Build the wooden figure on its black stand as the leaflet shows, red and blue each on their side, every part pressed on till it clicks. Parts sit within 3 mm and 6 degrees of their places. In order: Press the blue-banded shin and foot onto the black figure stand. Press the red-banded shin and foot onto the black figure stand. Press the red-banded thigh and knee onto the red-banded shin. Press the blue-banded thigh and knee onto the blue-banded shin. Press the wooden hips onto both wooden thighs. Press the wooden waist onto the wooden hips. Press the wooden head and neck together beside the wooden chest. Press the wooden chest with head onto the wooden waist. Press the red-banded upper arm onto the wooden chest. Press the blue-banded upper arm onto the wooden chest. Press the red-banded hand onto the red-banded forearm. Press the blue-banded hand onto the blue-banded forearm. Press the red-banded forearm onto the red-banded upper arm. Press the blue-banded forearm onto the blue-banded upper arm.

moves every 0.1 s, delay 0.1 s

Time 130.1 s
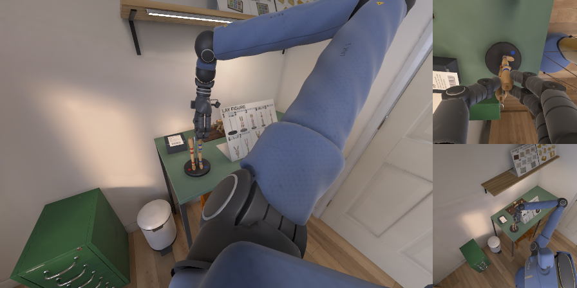C533 R482581398486599490542497409013t500482675i515517678m485518678e595477362 E428532

R498500498501501500500
R496502497502501500500
R497503498
R499504498
R500504499
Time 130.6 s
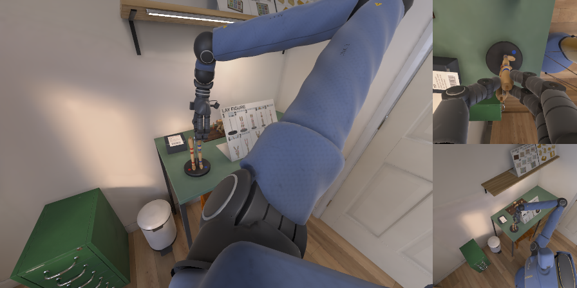C533 R481582398486599492541498409013t500482675i515517678m485518678e595477363 E428532

R500504499
hold
hold
hold
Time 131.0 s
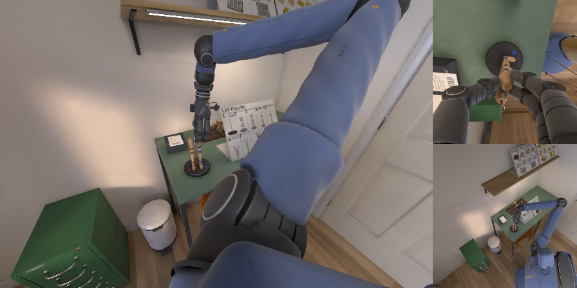C533 R481584398486599492541498409013t500482675i515517678m485518678e595478364 E428532

hold
hold
R500498498
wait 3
R500502499t500523489i500481492m500481492
R500506499t500526487i500478491m500479491
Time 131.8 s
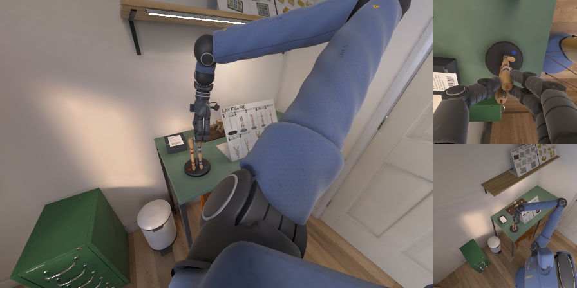C533 R481584398486599492541498409013t500482675i515517678m485518678e595478364 E428532

R500507499
R500508498t500526487i500478490
R499509499
R499510499i500478491m500478491
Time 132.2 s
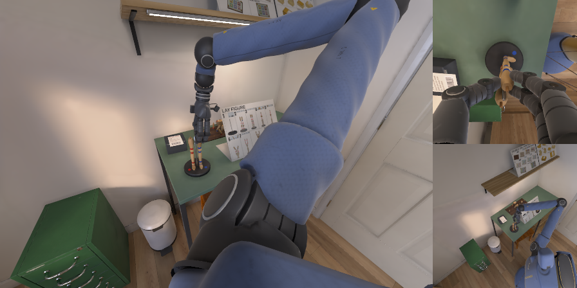C533 R481585398486599492541498409012t500483675i515517677m485518677e595479365 E428532

hold
hold
R500505498
R500502498
R499499498
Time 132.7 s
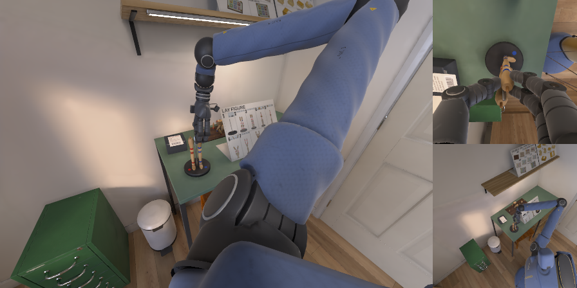C532 R481585399486599492541498409012t500483675i515517677m485518677e594479365 E428532

R499496498
hold
hold
R500498498t500519491i500483493m500483493
R500500499t500507497i500494498m500494498
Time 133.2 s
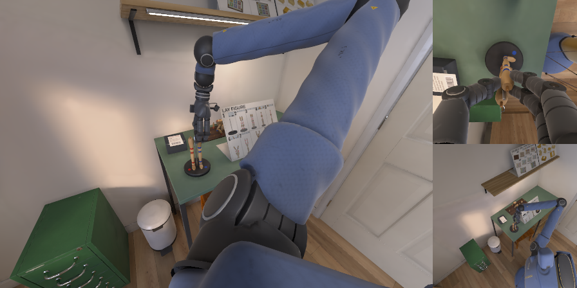C533 R480585398486599492541498409012t500483675i515517678m485518678e594478364 E428532

Rt500499500i500501500m500501500
Rt500498500i500502500m500502500
Rt500497500i500503500m500503500
Rt500496500i500504500m500504500
R500494499t500488501i500512500m500511500
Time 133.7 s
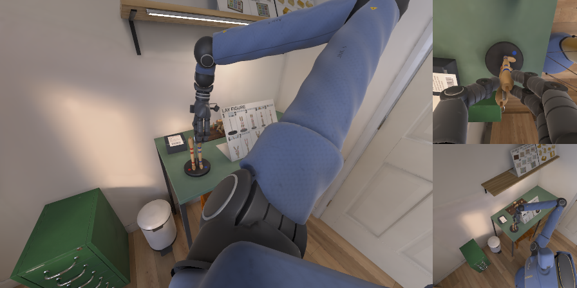C533 R480585398486599492541498409019t500480675i515520678m485521678e595479365 E428532

R500488501i500510500
R499480507501500500500m500507500
R498477517502500500500
R496481531503500500500
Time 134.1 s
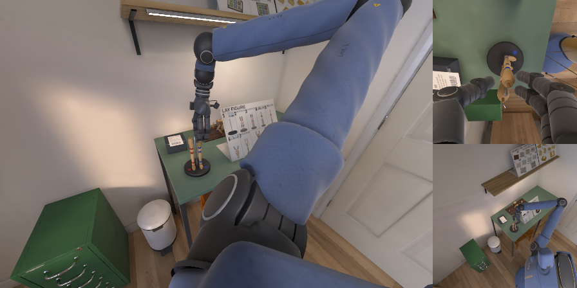C533 R480579401486599493541499409039t500469676i515530678m485530678e593475363 E428532

R495488545503500501500
R494497555504500501500
R494504560505499500500
R494507560506499500500
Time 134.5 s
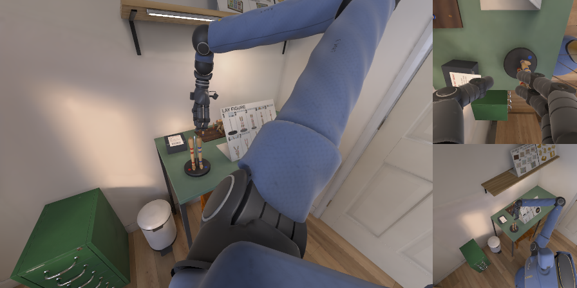C533 R479575418485599496541502409040t500468676i515531678m485531678e588474366 E428532

R494508560506500500500
R496508560506500501500
R498509560506499501500
R503509560507499500500
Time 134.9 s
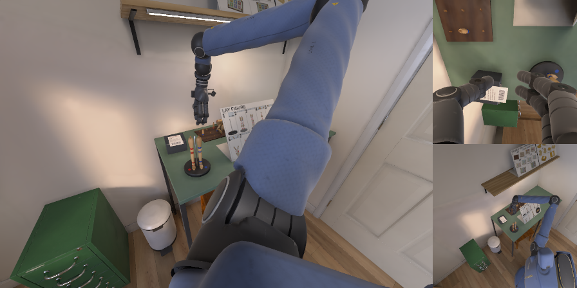C533 R477579447485599503542509410040t500468676i515531678m485531678e576475377 E428532

R507510559507500500500
R514510557508500501500
R521511556508499501500
R529511552508499500500
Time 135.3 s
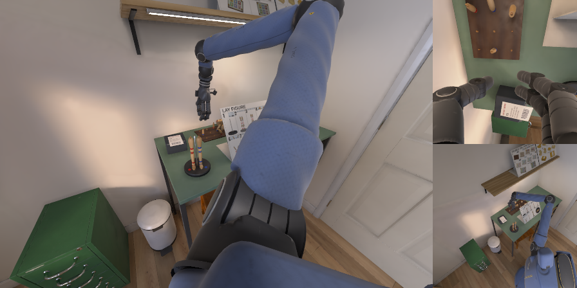C533 R481584472485598510543516411040t500468676i515531678m485531678e571479383 E428532

R536512547508500500500
R543513540509500501500
R549513535509499501500
R551515531508499500500
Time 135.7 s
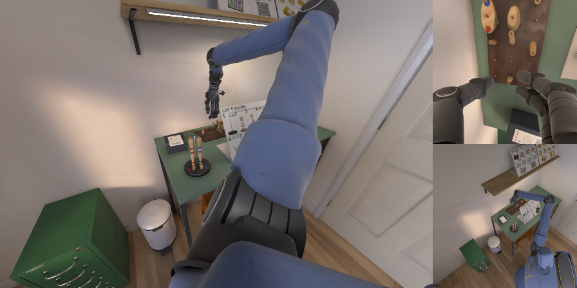C533 R497590491484597520544525414040t500468676i515531678m485531678e576483383 E428532

R547517528508499500500
R538520523506500500500
R529520517505500499500
R517517509
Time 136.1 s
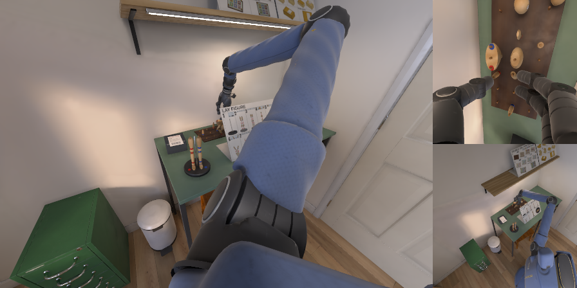C533 R514598503483595528545532417040t500468676i515531678m485531678e581488383 E428532

R508513503502500500500
R503506499
R501501498501500500500
hold
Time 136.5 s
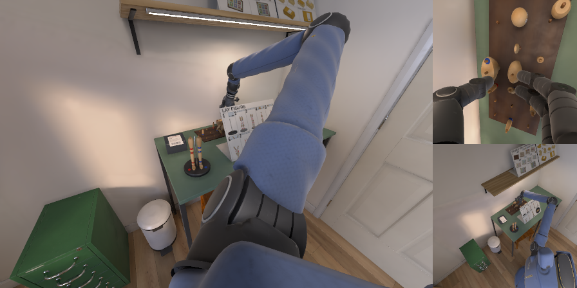C533 R518603504483594530545534418040t500468676i515531678m485531678e583490383 E428532

hold
R500502499
R500508499
R500516499
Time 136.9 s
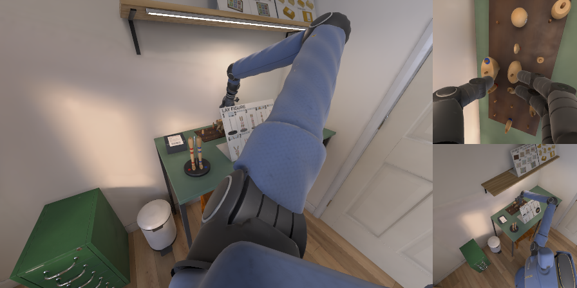C533 R518604504484594530546534418040t500468676i515531678m485531678e583490384 E428532

R500523498
R501526498
R500525499
R500519498
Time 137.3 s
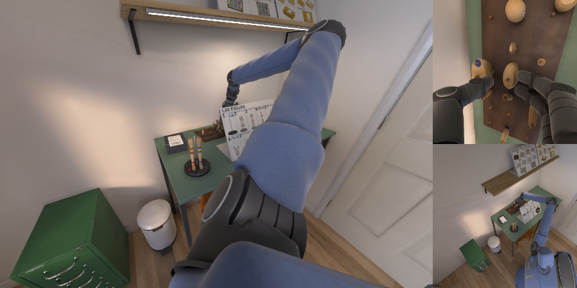C533 R518612504484594530545534418040t500468676i515531678m485531678e583494385 E428532

R500511498
R501503498
hold
hold
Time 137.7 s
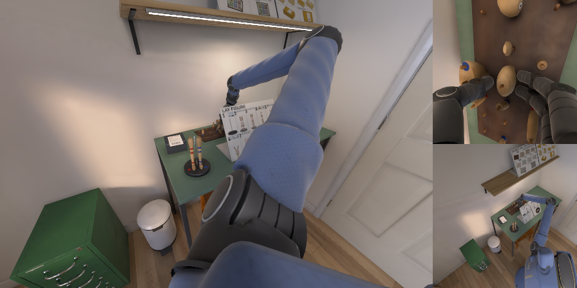C533 R518619504484594530545534418040t500468676i515531678m485531678e583496387 E428532

hold
Rt500503500i500496500m500496500
Rt500504500m500495500
R501498499i500496500m500495500
Rt500504500i500496500m500495500
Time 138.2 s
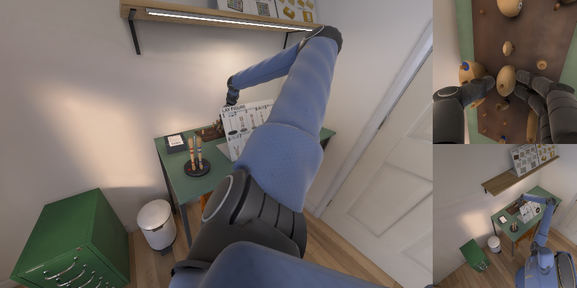C533 R518619504484594530545534418033t500472676i515527678m485527678e583496387 E428532

Rt500504500i500496500m500495500
Ri500496501m500500499
Rt500502500i500499500m500497499
Rt500508497i500494498m500492497
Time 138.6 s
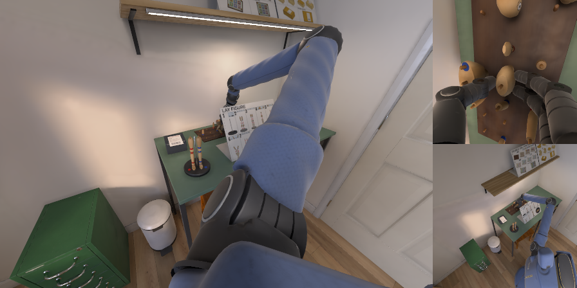C533 R518619504484594530545534418030t500474677i515526679m485526678e583496387 E428532

Rt500514495i500489496m500487496
Rt500511496i500491497m500490497
Ri500491497m500490497
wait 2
Rt500511497
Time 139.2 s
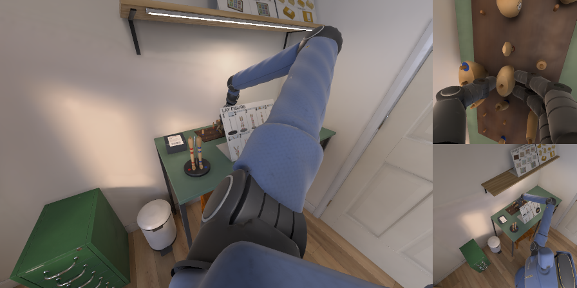C533 R518619504484594530545534418027t500475676i515525678m485524678e583496387 E428532

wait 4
R500493499
R500486499
R500475499
R498466497
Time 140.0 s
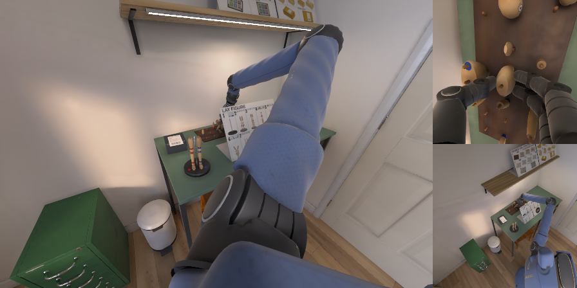C533 R518615504484594530545534418027t500475676i515524678m485524678e583494385 E428532

R492458493500501500500t500512496i500490497m500489497
R484454489t500511496i500491497m500490497
R471456483500502500500i500490497m500489497
R461463477499503500500
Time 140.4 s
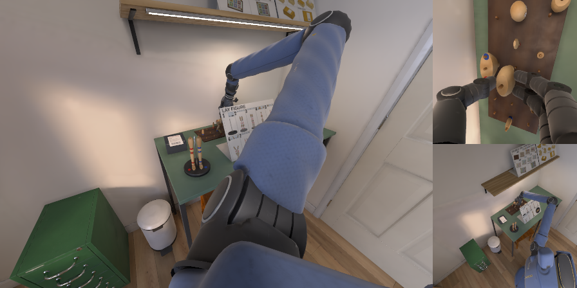C533 R513598501484594531544535417027t500475676i515524678m485524678e581485381 E428532

R453470473499504500500t500513495i500489496m500488497
R451475472500504500500t500515494i500488496m500487496
R450478470500503500500t500514495i500489496m500488496
R451478468500503500500t500512496i500490497m500489497
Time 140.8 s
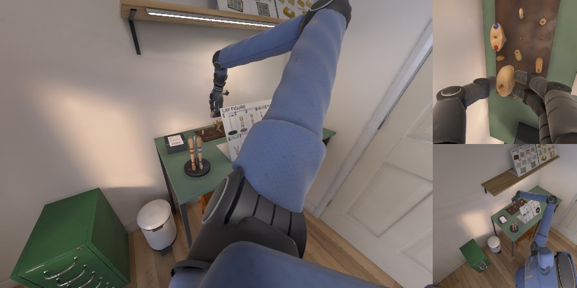C533 R493587491486594532540534415026t500475676i515524678m485524678e575480381 E428532

R454477464500504501500t500511496
R458477460499504501500i500491497m500490497
R465477453499504500500t500512496i500490497m500489497
R471477449499504500500t500514495i500489496m500488496
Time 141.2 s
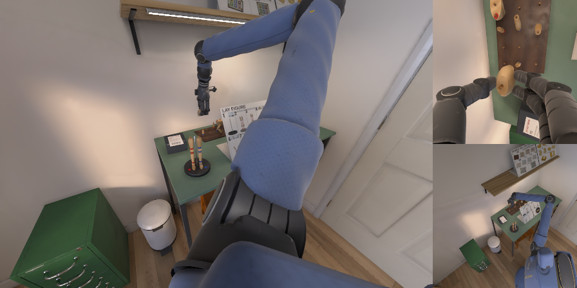C533 R474578476488594532535534413027t500475676i515524678m485524678e569474380 E428532

R480478445500504501500t500516494i500487496m500486496
R488478443500504501500
R497480441499503500500
R502481440499503500500
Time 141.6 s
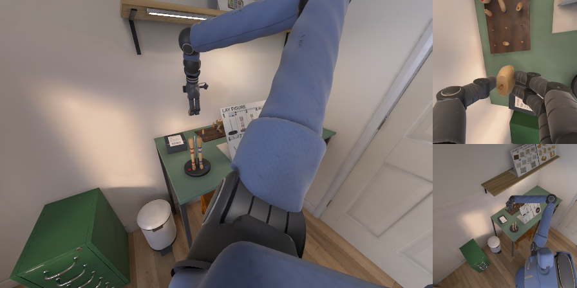C533 R466569454490594534529535411026t500475676i515524678m485524678e571467373 E428532

R508483439499503500500
R512483439498503500500
R514484439498503500500e525506487
R514484440498503500500e526511492
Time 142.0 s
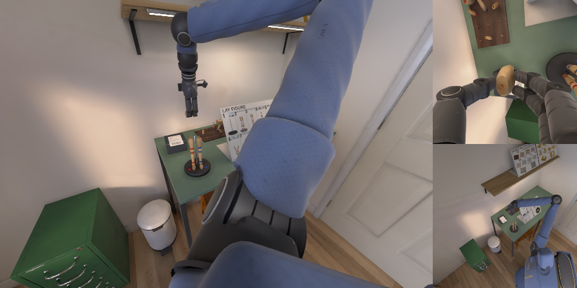C533 R469563429492594534525535410026t500475676i515524678m485524678e580464363 E428532

R514486442498503500500e522505486
R514486444499503500500
R512487449499503499500
R510489459
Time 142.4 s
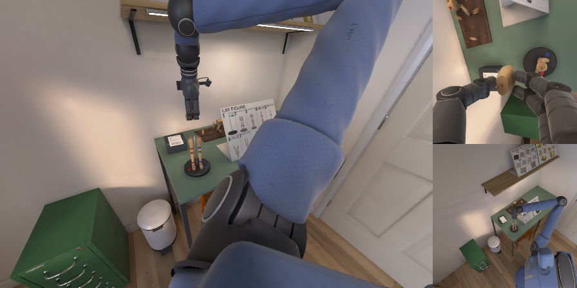C533 R473558408492593535522536409026t500475676i515524678m485524678e586464357 E428532

R506493473498501500500
R504496484498501500500
R502498492
Rt500511496i500491497m500490497
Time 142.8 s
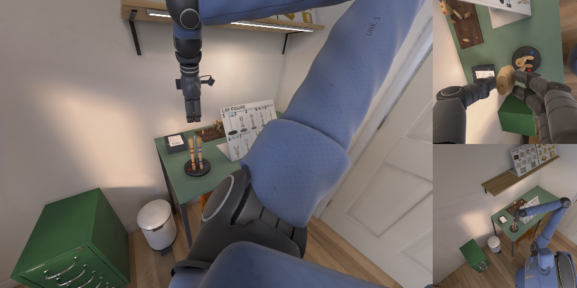C533 R477555396494594534519535408026t500475676i515524678m485524678e589462351 E428532

hold
hold
hold
R500503499e502508502
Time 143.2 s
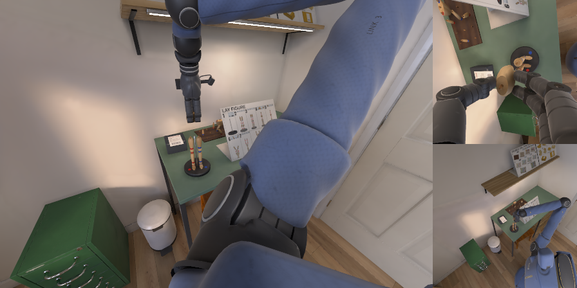C533 R476555395494594534519534408027t500475676i515524678m485524678e589462351 E428532

R500512499e502516502
R500520499e502523502
R500524499e502526503
R500524498e502527504
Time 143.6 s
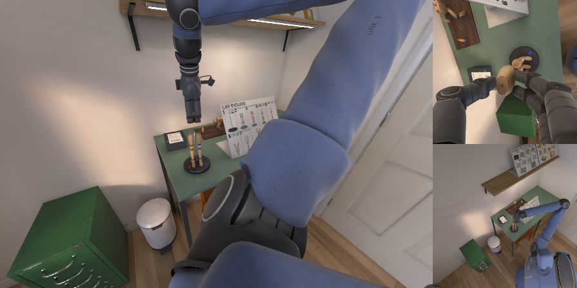C533 R476556396494594533519534408027t500475676i515524678m485524678e589462351 E428532

R500522498e502526503
R500515499e502522499
hold
R500500498
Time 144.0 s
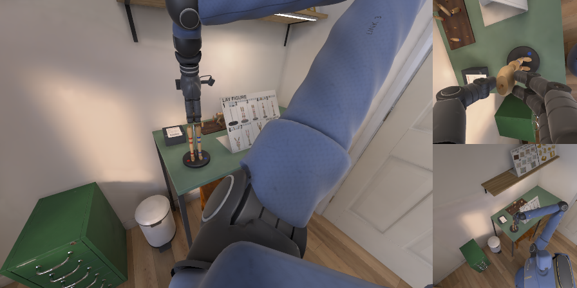C533 R476555395494594533519534408027t500475676i515524678m485524678e589461351 E428532

hold
hold
hold
R501502499499499502500
